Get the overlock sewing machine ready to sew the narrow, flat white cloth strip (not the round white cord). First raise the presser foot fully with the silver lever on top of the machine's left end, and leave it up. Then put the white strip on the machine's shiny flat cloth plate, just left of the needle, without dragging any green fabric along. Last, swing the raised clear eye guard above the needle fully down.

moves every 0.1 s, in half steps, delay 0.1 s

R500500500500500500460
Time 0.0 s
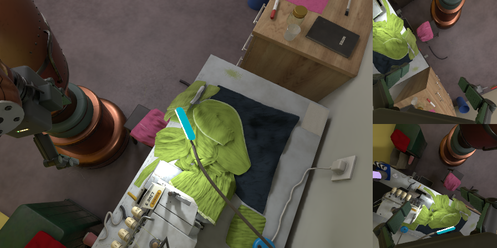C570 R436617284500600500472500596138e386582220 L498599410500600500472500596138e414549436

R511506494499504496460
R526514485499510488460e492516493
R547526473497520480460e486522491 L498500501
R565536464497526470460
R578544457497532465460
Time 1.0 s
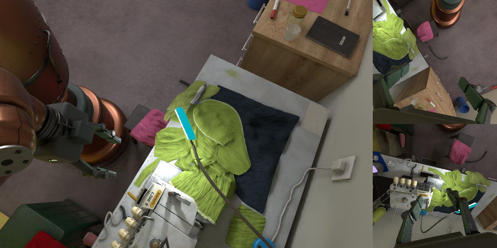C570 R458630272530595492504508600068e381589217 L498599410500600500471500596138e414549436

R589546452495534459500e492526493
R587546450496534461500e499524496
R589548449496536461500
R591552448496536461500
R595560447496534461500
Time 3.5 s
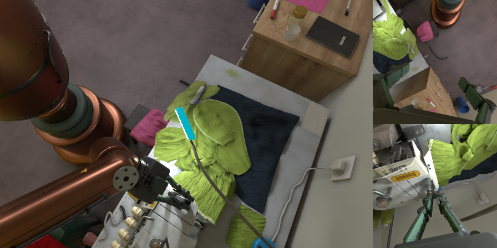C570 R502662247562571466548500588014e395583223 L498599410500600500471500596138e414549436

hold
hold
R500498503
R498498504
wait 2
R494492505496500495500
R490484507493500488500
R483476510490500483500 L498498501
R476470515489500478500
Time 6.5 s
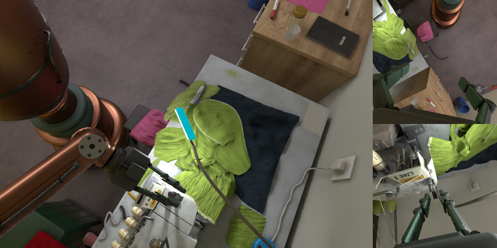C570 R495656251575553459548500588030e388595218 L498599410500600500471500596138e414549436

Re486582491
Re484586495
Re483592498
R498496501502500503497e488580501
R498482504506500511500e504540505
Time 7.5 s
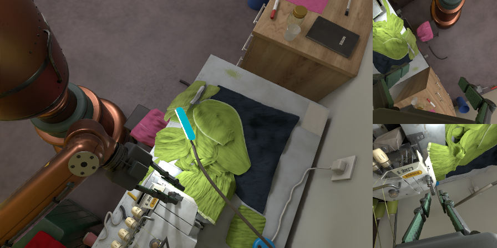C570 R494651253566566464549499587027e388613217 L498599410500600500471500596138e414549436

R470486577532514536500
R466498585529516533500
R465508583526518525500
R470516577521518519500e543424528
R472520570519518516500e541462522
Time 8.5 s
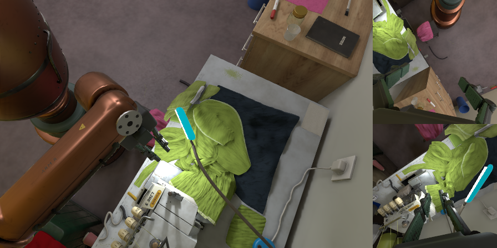C570 R483654283532593482570490571027e411600225 L498599410500600500472500596138e414549436

R484558626520540510500e600570568
R492556628520542510500e596554573
R506552625517544510500e594540577
R519548623516546508500e592528584
R534542617513548508500e589520593
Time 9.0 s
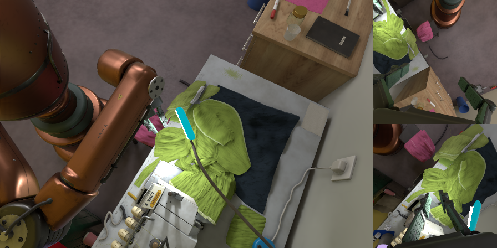C570 R480665308520597487587488548027e431615239 L498599410500600500471500596138e414549436

R545536614512548506500e584510597
R555530611509548506500e579516603
R563528608508548504500e573522608
R569530606507548502500e565516608
R573532602505548504500e559506610
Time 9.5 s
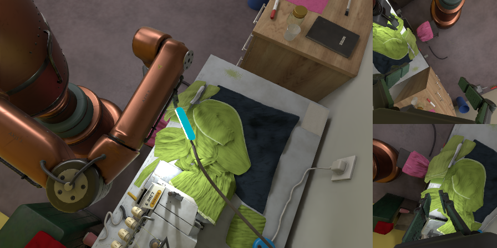C570 R489673331511599489599491515027e449619259 L498599410500600500471500596138e414549436

R579534600505548504500e554508617
R585536598504548505500e548516629
R591542597502548506500
R593546593502548506500
R589546583501544504500
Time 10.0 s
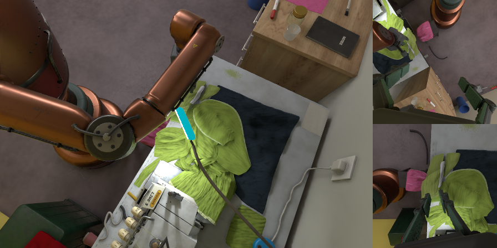C570 R506680352502599489598496480027e460622285 L498599410500600500471500596138e414549436

R580542575501538504500
R566534558500532503500
R551526545500524500500
R532518526
R517510512500506497500
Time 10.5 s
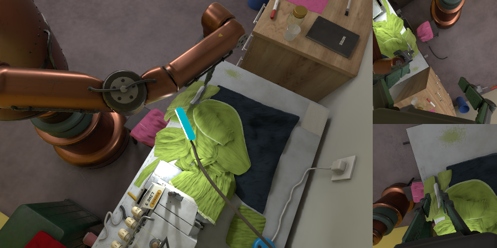C570 R521688367493599489589501455027e463622313 L498599410500600500471500596138e414549436

hold
hold
R500500500502500499500
hold
R499508498
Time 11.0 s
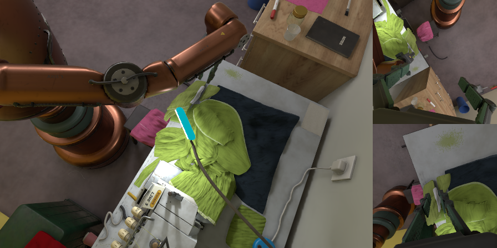C570 R523689368494599489588500452027e463621316 L498599410500600500471500596138e414549436

R499524496
R498544494
R497564492
R495568494
R495558494
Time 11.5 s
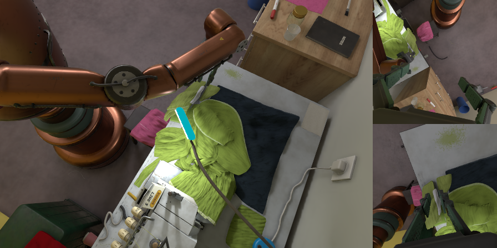C570 R523695367494599489588500452027e463624316 L498599410500600500471500596138e414549436

R498540497
R498526497
hold
R500506500
R500502500500500500494
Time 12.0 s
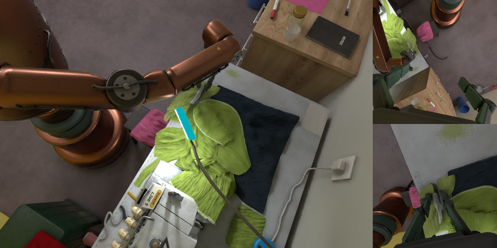C570 R522704367494599489588500452027e462628316 L498599410500600500471500596138e414549436

R500502500500502500500
R500500500500504500490
hold
R500500500499504498492
hold
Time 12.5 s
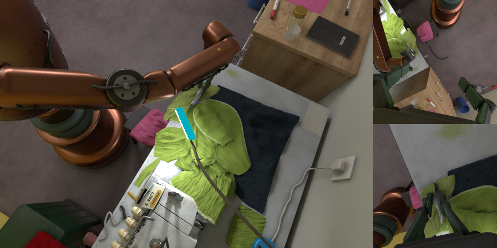C570 R523704367494599490587500451016e462628316 L498599410500600500471500596138e414549436

R500500500499504498494
R499500498500504500500
hold
hold
hold
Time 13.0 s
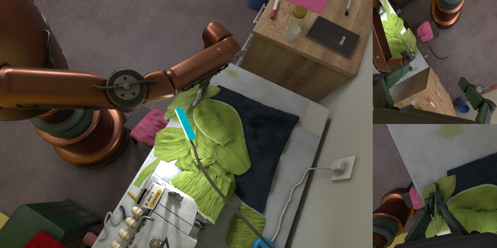C570 R523704366494599489586500449004e462628316 L498599410500600500471500596138e414549436

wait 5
R499490498
R499478498
R500454500
R500432500
R500416500
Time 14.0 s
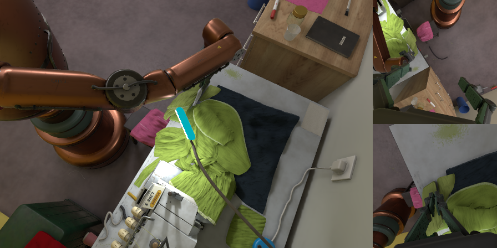C570 R523700366494599489586500449004e462627315 L498599410500600500471500596138e414549436

R498412501
R497436500
R500462500
hold
hold
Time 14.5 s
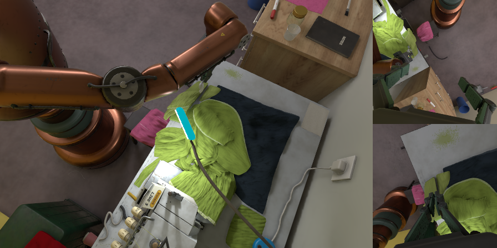C570 R522687366494599489586500449004e464621313 L498599410500600500471500596138e414549436

R498498501
hold
hold
R482490483500502493500
R463476467499504486500
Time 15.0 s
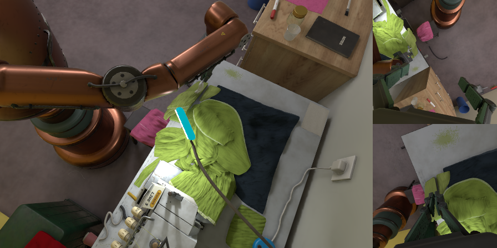C570 R522686366494599489586500449004e464620313 L498599410500600500471500596138e414549436

R438462444499506476500
R421454427500506473500e481484343
R411452414499508471500
R407456407500508473500
R409462401499510478500
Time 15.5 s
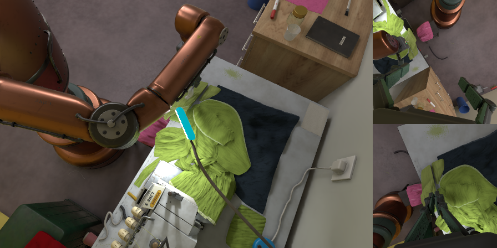C570 R510679354512599489582484445004e461619288 L498599410500600500471500596138e414550436

R411466394499510481500
R415474389498510487500
R418482386497510490500
R426486383498510491500
R432490378498510491500
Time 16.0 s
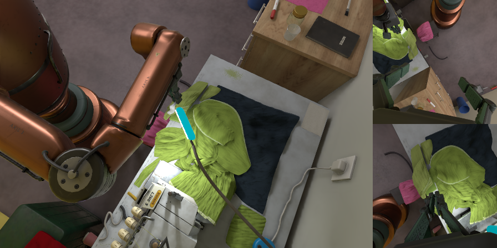C570 R493673332525596488576473441004e450613261 L498599410500600500472500596138e414550436

R443492373497510490500
R452496369496510488500e397450395
R468498367496508485500e390442405
R479500364497508482500
R490502363496508481500
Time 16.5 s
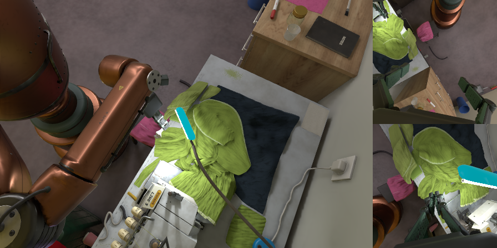C570 R483672306533593485569465436004e431604238 L498599410500600500471500596138e414549436

R499502364496506478500
R503502373495506479500
R505500386496504481500
R504500408496504485500
R504500428498504487500
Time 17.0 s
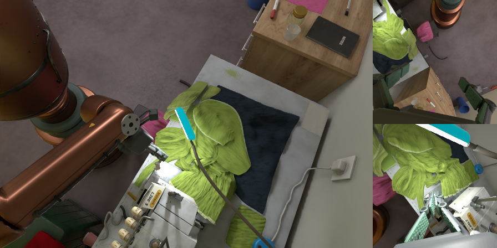C570 R483673280545587481560454435004e409586227 L498599410500600500471500596138e414549436

R502500456
hold
R500498493499500498500
hold
hold
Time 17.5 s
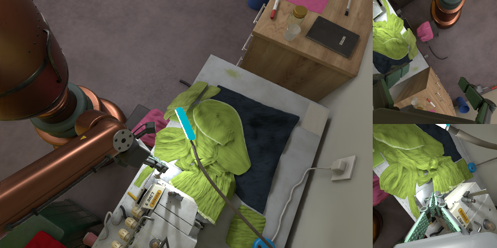C570 R484673273549585479557451434004e402578226 L498599410500600500471500596138e414549436

hold
hold
hold
hold
hold
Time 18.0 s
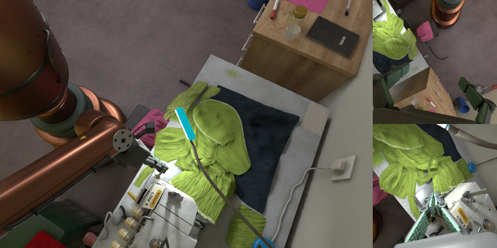C570 R483673273549585479557451434004e402578226 L498599410500600500472500596138e414549436

hold
R502500486501500502500
R505502474502500503500
R510512473
R514524482502500503500
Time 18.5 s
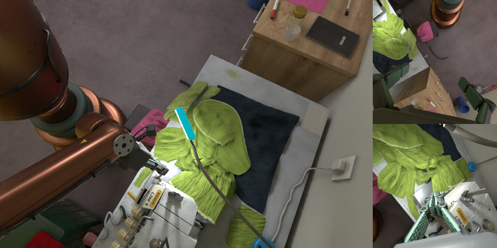C570 R484673270548585480558452434004e401577226 L498599410500600500471500596138e414549436

R519538499502500503500
R527548510
R530556517
R531560519
R526556518
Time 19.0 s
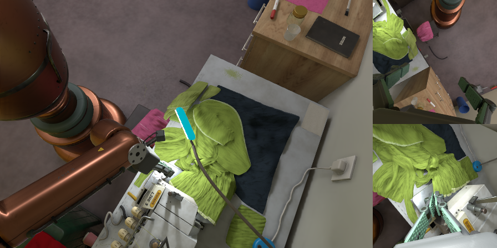C570 R489682271546587481559454433004e405584226 L498599410500600500471500596138e414549436

R519548516
R511534512
R505522506500500500514
hold
hold
